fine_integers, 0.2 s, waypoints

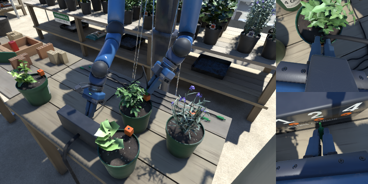R 624 -4 61, 50 0 -87, 0 -100 0, 11. L 441 213 188, 56 -32 -76, -51 -86 -2, 11. Base. Camera 946 492 669, -63 -42 -65, -56 83 0
62437,-410,6121,-30303,8,-8143,1069,44093,21263,18782,27013,-7451,9989,1067,0,0,0

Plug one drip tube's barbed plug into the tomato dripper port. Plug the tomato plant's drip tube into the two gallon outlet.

62703,-255,5972,-30332,5,-8098,0,44093,21263,18982,27229,-7259,9422,0,15,-17,-1
